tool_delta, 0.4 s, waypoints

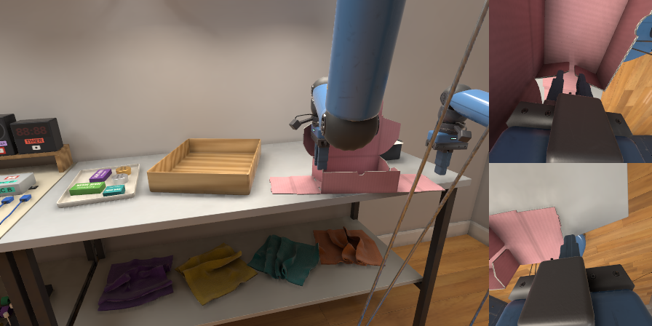R 600 341 833, -1 100 0, 100 1 -1, 0. L 227 310 840, 0 100 1, -1 1 -100, 28. Base. Camera 1121, -1 34 94, 100 3 0

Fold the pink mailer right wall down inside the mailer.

R499494527499499501500 L499502509499500500503 B500500500
